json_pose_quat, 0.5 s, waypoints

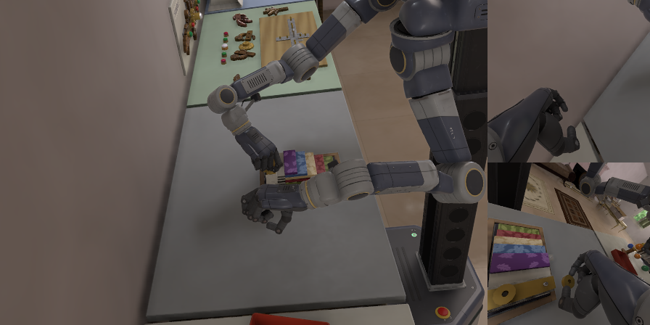R 451 110 82, -1 0 -100, -75 66 1, 12, tips 18 28 107, 18 65 108, 7 45 62, -10 43 56, -22 42 51. L 469 438 192, 53 10 -84, -82 29 -49, 18, tips 17 -24 107, 17 -70 108, 6 -44 74, -10 -40 66, -21 -39 60. Base. Camera 390 1211 944, 9 -80 -60, -99 -1 -14
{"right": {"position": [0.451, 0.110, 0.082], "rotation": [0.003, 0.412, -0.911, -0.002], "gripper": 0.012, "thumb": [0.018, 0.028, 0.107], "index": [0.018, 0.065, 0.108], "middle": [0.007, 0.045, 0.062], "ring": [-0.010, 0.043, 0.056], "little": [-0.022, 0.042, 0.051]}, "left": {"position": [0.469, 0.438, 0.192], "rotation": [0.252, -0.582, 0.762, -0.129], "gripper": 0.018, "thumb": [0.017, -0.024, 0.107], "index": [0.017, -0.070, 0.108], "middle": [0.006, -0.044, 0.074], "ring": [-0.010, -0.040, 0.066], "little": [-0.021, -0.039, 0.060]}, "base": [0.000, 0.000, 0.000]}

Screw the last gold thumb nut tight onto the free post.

{"right": {"position": [0.459, 0.102, 0.080], "rotation": [0.001, 0.414, -0.910, 0.002], "gripper": 0.000, "thumb": [0.018, 0.035, 0.104], "index": [0.019, 0.057, 0.104], "ring": [-0.011, 0.043, 0.056], "little": [-0.021, 0.041, 0.052]}, "left": {"position": [0.468, 0.438, 0.193], "rotation": [0.250, -0.584, 0.761, -0.132], "index": [0.017, -0.069, 0.107], "little": [-0.021, -0.039, 0.059]}}
